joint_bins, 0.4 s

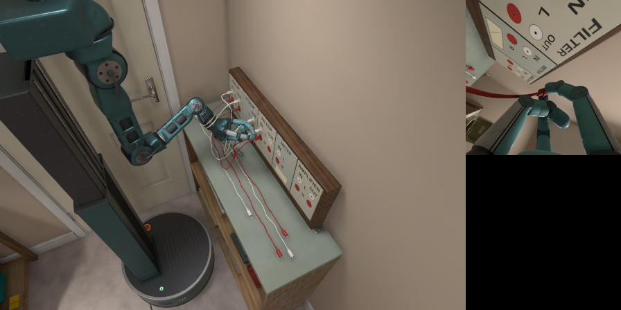R joints -17 -7 117 -42 -87 48, 484 -84 1100, 74 -67 -6, 14 6 99, 21, tips 0 29 106, 10 6 150, -13 7 152. Torso joints 836. Base. Camera 151 -727 1864, 23 59 -77, 92 -39 -2

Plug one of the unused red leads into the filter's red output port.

186 124 131 215 130 19 11 128 128 128 128 128 128 128 128 128 128 128 128 128
